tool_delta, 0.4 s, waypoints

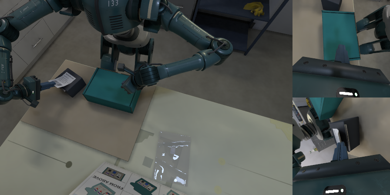R -487 685 439, 48 60 64, -35 80 -49, 0. L -105 623 401, -54 77 34, 53 0 85, 0. Base. Camera 810, -1 89 46, 100 1 0

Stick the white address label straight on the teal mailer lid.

R508446472525504502501 L500500500 B500500500
